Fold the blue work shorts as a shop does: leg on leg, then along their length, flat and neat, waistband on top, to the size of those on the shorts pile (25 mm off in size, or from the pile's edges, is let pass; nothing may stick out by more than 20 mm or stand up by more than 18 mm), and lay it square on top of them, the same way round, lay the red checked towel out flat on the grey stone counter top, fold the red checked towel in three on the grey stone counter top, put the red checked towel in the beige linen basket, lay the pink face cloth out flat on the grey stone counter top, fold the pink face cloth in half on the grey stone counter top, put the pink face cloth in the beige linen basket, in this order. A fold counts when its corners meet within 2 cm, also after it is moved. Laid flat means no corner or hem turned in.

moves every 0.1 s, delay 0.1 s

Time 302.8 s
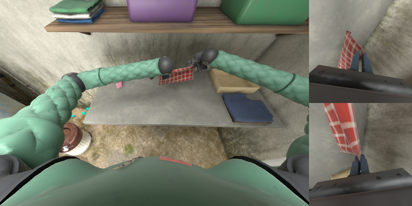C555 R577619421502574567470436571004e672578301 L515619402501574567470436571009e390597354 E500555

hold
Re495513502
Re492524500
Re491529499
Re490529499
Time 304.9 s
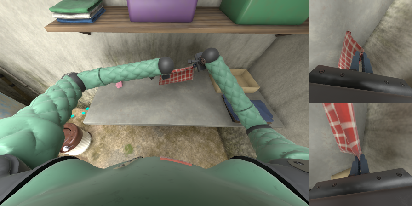C555 R578619421501574567470436571004e642635293 L515619402501574567470436571009e390597354 E500555

Re469523502
hold
hold
hold
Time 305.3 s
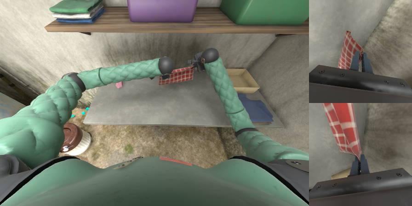C555 R578619421502574567470436571004e632645293 L515619402501574567470436571009e391597354 E500555

hold
hold
B500499499
B502494496
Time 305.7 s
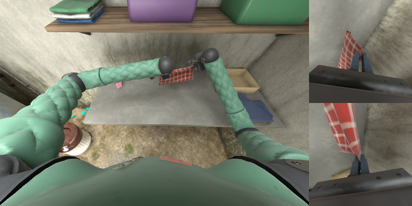C555 R578619421502574567470436571004e632644293 L515619402501574567470436571009e391597354 E500555

B505486490
B508477483
B510468477
B512461471
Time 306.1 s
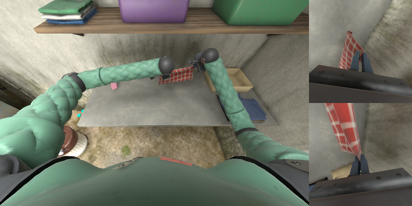C555 R579618422502574567470437571004e635644293 L516619402502574567470436571009e393597355 E500555

B514454466
B515451464
B515449462
B516447461
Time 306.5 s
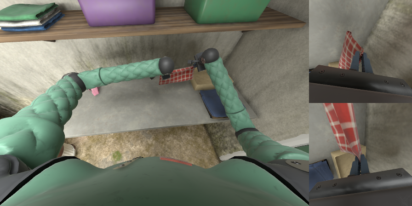C555 R578619421502574567470436571004e628644293 L516619402501574567470436571009e386597351 E500555

B515449463
B514452464
B513458468
B512464473
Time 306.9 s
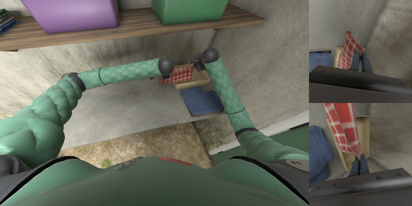C555 R577619421501574567470436571004e628644293 L515619402501574567471436571009e386597352 E500555

B509471478
B506481486
B503489492
hold
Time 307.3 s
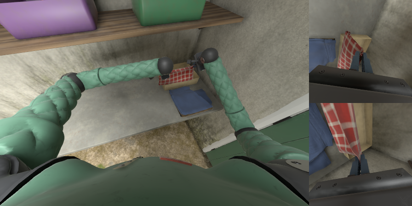C555 R576619421501574567470436571004e629644293 L514619402501574567470436571009e387597353 E500555

hold
hold
hold
hold
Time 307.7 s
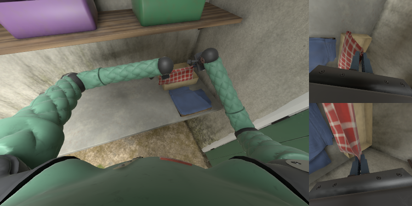C555 R577618421502574567470436571004e633644293 L515619402502574567470436571009e391597354 E500555

hold
hold
hold
hold
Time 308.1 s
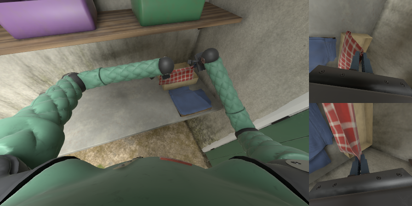C555 R578619421502574567470436571004e632644292 L515619402501574567470436571009e390597354 E500555

hold
hold
R502499504500500501500 L502499504500500501500
R505499510500500502500 L505498511500499502500
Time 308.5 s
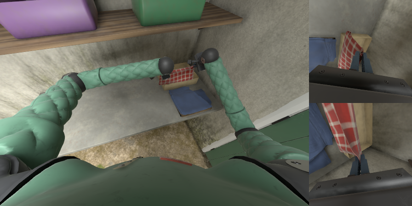C555 R578619422502574567470436571004e632644293 L515619402501574567470436571009e391597354 E500555

R507498516500499504500 L507498518500499503500
R509498521499499505500 L508498522499499504500
R509498523499499505500 L508498524499499505500
R508498523500499504500 L507498525500498505500
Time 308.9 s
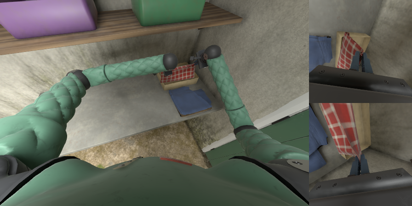C555 R582619430496575566473435571004e631644296 L519619411496575566473435571009e396595357 E500555

R506497523500498505500 L506498524500498505500
R506497524500498505500e493493517 L505498525499499505500
R505497524500499505500e492492519 L505498525499499505500
R504498525499499505500 L503498526500498505500
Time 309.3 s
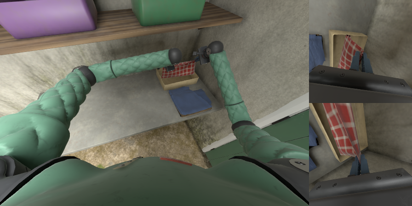C555 R585619441489575566476434571004e629641301 L522619423489575565477434572009e404591361 E500555

R502498525499499505500 L502498525500498505500e519490508
R502498525499499505500 L501498526499499504500e518488508
R500498526 L500498527e516493506
R499500526499500500500 L499500526499500500500
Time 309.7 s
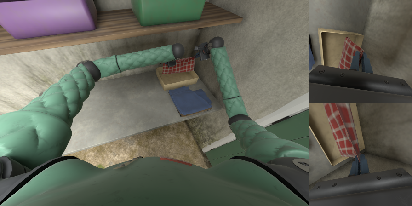C555 R587619452482575564480434572004e625638308 L524619434482575564479434572009e412586364 E500555

R498500526498500499500 L498502526498500499500
R498502526498500499500 L498502526498500499500
R498503525498500499500 L497503525498500499500
R497504524498501499500 L496505524498500499500
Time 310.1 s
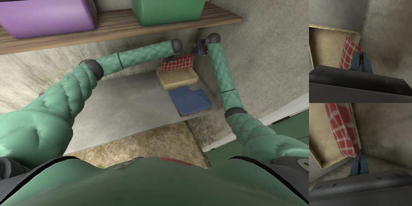C555 R586620463482577562479436574004e620634317 L524620445482577562479436574009e415585365 E500555

R495506524498501499500 L495507524498500499500
R493509523497500499500 L494509523497500499500
R493512521496500499500 L493513521496500499500
R493516517496500498500 L493517517496500498500
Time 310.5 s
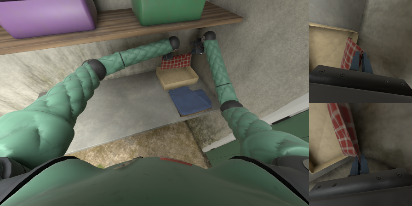C555 R585625475483580558478440577004e614629326 L522625457483580558478440577009e419585365 E500555

R494520514496500498500 L493520514496500498500e514506500
R495522512495500498500 L494522512495500498500e515506500
R496523508494500498500 L496523508494501498500
R497524505494501498500 L497525505494500498500
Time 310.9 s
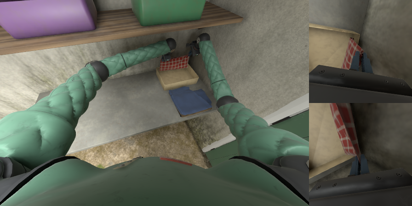C555 R583634481485584553477445580004e609626332 L520634463485584552477446581009e422587364 E500555

R498519503495501498500e488489513 L498520503495500499500
R498513500496500499500 L499514500497500499500
R499506498 L499506498498500499500
R499501498
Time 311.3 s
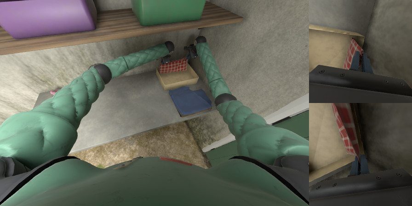C555 R582643483487588546476453585004e606624334 L520643465487588546476452585009e424591363 E500555

hold
R499497499
hold
hold
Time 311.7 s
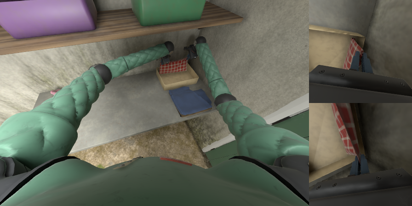C555 R582644483487588545476453585004e606624335 L520644465487588545476453585009e425591363 E500555

hold
R500497499 L499498499
hold
hold
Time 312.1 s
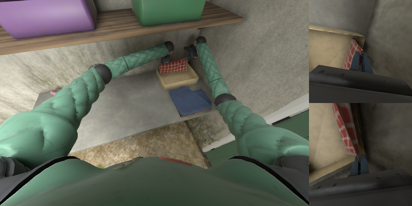C555 R582644483487588545476453585004e606624334 L520644465487588545476453585009e425591363 E500555

hold
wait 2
R498499503500499499500 L499499500501499500500
R496500508500498499500 L498501501501498500500
R495504511499496500500 L498505501500496500500
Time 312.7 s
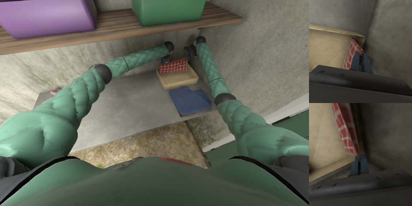C555 R582644484487588545475453585004e605623335 L520644466487588545475453584009e425591364 E500555

R496509510499495499500 L499509500499495500500
R499513502498497499500 L501513496497497500500
R501516492496499498500 L502516491496499499500
R503515486495500498500 L503516487495500498500
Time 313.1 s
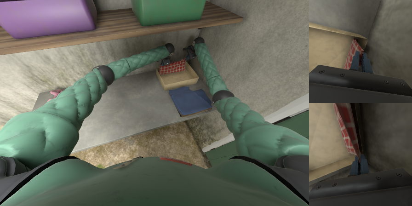C555 R581650487486590542470456585004e602620338 L520650465485589542471455585009e428593363 E500555

R504514483494501498500 L503515485494501497500
R505513482494502498500 L503512485494501498500
R505512482494502498500 L503512485495501498500
R505511482494501498500 L504512484495502498500
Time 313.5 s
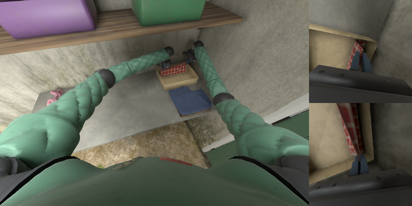C555 R583656481488593535470463588004e604623336 L521656460488593535470463588009e428597361 E500555

R505511481494501498500 L503512484494502498500
R506512481494501498500 L504512485494501498500e511506498
R506511481494501498500 L504512484494501498500
R505510481494501498500 L504511484494501498500
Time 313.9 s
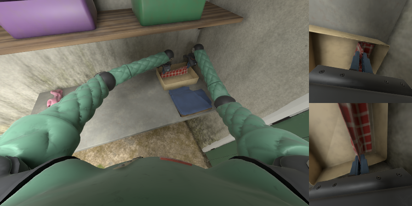C555 R586662473491596527471472591004e606626333 L523662454491596528471471591009e428601360 E500555

R504511481494502497500 L504511484494501498500
R505512480494502497500e499498502 L504512483494501498500
R505511481493501498500 L504512483494501498500
R506511481493501498500 L504512483493501498500
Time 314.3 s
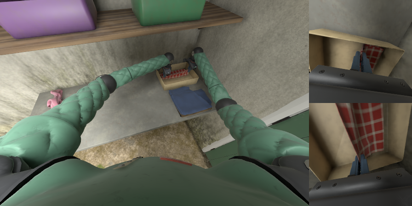C555 R588668466495598518472481594004e608628330 L525668447494598519472480594006e428605358 E500555

R505512481493501498500 L504512483493501497500
R505511481493501498500 L504511483493501497500
R505511482493500498500 L504512482493500498500
R504513484493500498500 L504514483493500498500
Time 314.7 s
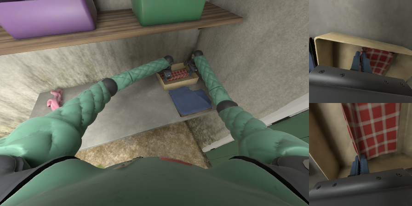C555 R591674457498600507473493596004e610630327 L528675439498600507473493596006e429609356 E500555

R503514486494500498500 L503515486494500498500
R502513490495500498500 L502513491495500499500
R501509495 L500509495
R500504498 L499504498
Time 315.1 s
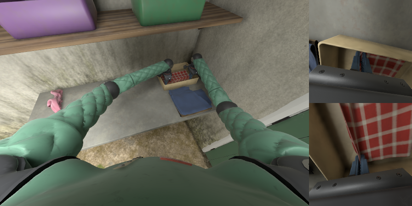C555 R592681452501600498473502596004e610631326 L529681435500600499473501596006e431613354 E500555

hold
L499498499
R499499499
R499499499500500500510 L499499499500500500507
hold
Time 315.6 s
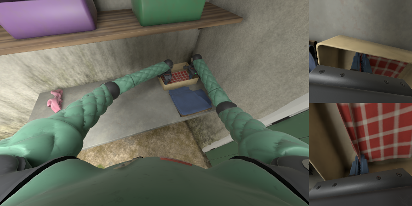C555 R592682452501600499473502596004e609632326 L529682435500600499473501596006e432614354 E500555

R499499498500500500520 L499498498500500500517
R500498497 L500498496
R500497495 L500498495
R500496495 L500497495
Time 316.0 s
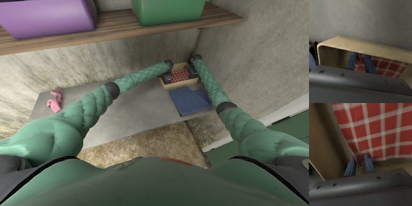C555 R593682451501600498473502596024e609632326 L529682434500600499473501596023e431614353 E500555

R500495496 L500495496
R500490497 L500490497
R500484498 L500484498
R500478498 L500479498e505490506
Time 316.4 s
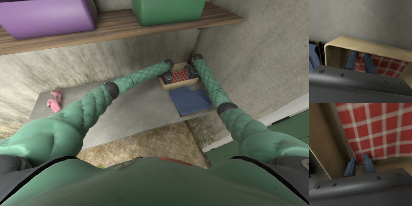C555 R593680450501600499473502596024e611632325 L529681433500600499473501596023e430614354 E500555

R499476498 L500476498
R498475500 L499475500
R497476504 L497477503
R497480507e493484518 L496480507
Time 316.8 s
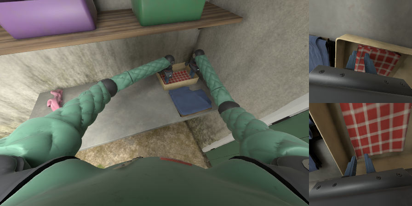C555 R593670451501600499473501596024e612631326 L530670433500600499473501596023e429610356 E500555

R496484508 L496484508
R498490505 L497490505
R498495501
hold
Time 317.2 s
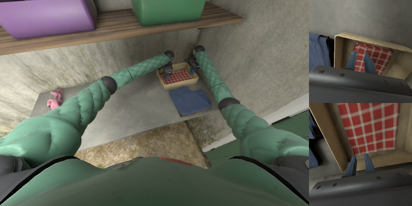C555 R592665453501600498473502596024e612627329 L529665436500600499473501596023e429607357 E500555

hold
hold
hold
R498489498501497498500 L497489498501497499503
R496478496503494497505 L495478496503494498505
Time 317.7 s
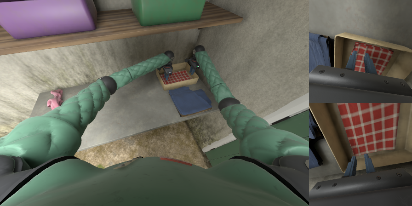C555 R592665454501600498473502596024e611627329 L529665436500600499473501596023e428607357 E500555

R492469492505491496500 L490470494505491496500
R489468489507488495506 L485469491506488495500
R487471488508486495500 L479474491506486495500
R485479486508486495500 L477483491506486495500
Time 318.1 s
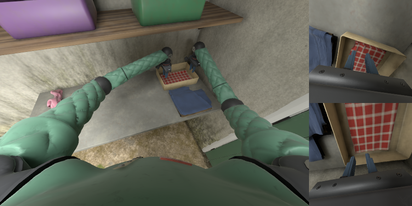C555 R589654451507600506460497592030e616626327 L524654434505600506460496592028e418607356 E500555

R482484484508485494500 L472487490506485495500e469507489
R481485484507486494503 L468488488506485495503
R478485483507486495500 L464489487507486495500
R477486480508485495500e510501492 L460490486507485495500
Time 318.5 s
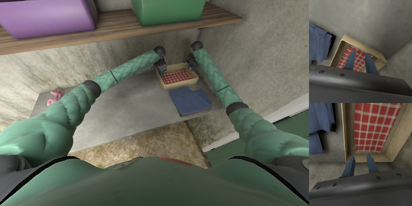C555 R582646445512597520441491580033e622628322 L513648430510598517441492580028e403610351 E500555

R475488479508485494500 L458491485507485495500
R475489480508486494503 L457492485507486495500
R475492480508486495500 L456495485506486495500
R475494480508485495500 L456496485506485495500
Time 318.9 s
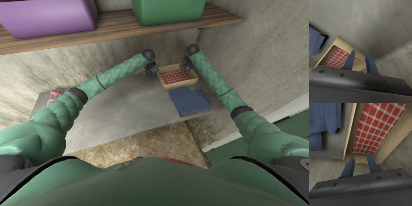C555 R572641437515593535424488564036e628629316 L496644425512595530424490564031e384615341 E500555

R476495481507486494500 L458498485506486496500
R475496481507487494503 L457499486506486496500e465505471
R474497481507487495500 L456501485506487495500e465503469
R474497481507487496500 L455501485506487496500e466503467
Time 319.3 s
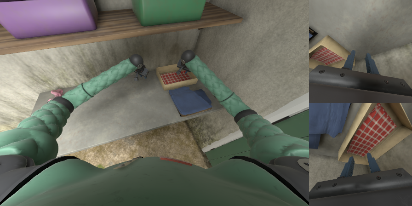C555 R561639429514586548411490544039e632630312 L477644419511590541411491544031e367618328 E500555

R475497481507487495500 L454503484506487496500e468503466
R476498482507488495503 L455503485506488496500e470502466
R475499482507488496500 L455505485506488496500e470500465
R475498483506488496500 L454506485506488496503
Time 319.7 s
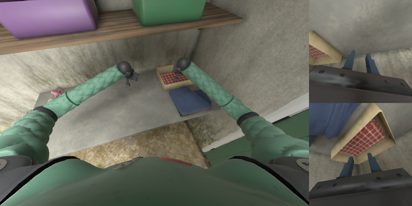C555 R550639422510580559404493526042e635631309 L457645413508585551404494526031e351618313 E500555

R476498483506489496500 L455507485505488496500
R476498483506489496500e500500500 L457507486505489497500
R482499487505491496500 L466506488504491498500
R487499491504494498503 L476504491503494498500
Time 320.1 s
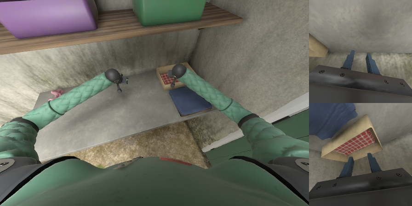C555 R539638415504573568400498508042e636632307 L437648408504581559400498508034e338616296 E500555

R494500494502497499500 L488502495502497499500
hold
hold
hold
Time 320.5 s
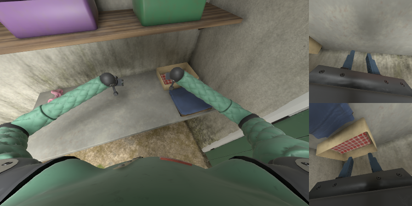C555 R535638413502571571400501502045e636632307 L430650406502579562400500502034e334615291 E500555

hold
hold
hold
hold
R503499499 L502498499
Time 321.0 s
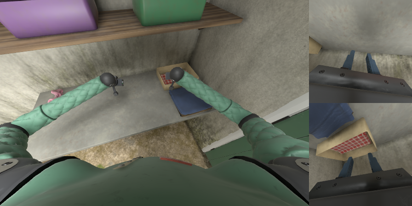C555 R535638413502571571400501502045e636632307 L431650406502579562400500502034e334615290 E500555

L503498499
hold
hold
hold
B500501501
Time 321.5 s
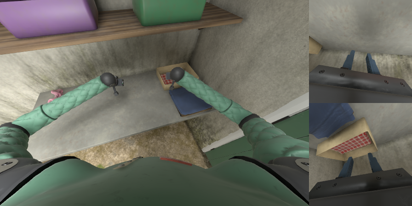C555 R536638413502571571400500502045e636632307 L431650406502579562400500502034e334615291 E500555

B498506503
B496514507
B494522511
B492529515
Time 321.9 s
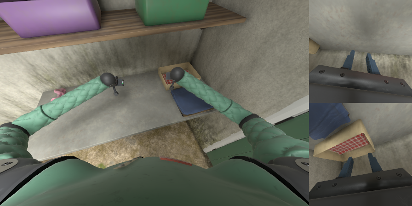C555 R535639413501571571400500502045e636632306 L430649406501579561400500502034e334615291 E500555

B490536519
B488541522
B487546525
B485551528
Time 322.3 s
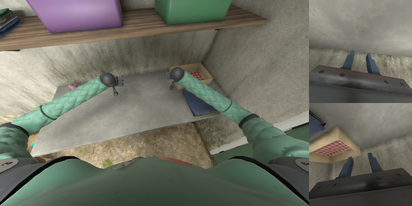C555 R535639413502571571400500502045e639632306 L431650406501579561400500502034e337615292 E500555

B484553529
B483557531
B484556531
B484556531
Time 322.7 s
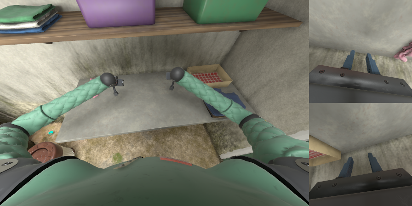C555 R536638413502571571400500502045e641632306 L431650406501579562400500502034e338615293 E500555

B484554529
B485552528
B486550527
B487545524
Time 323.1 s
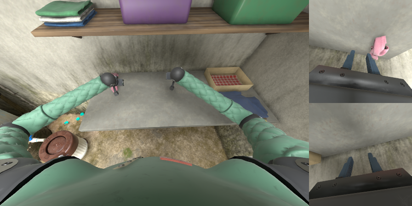C555 R536638413502571571400500502045e641632306 L431650406502579562400500502034e338615293 E500555

B489538521
B491532518
B493525514
B495518509
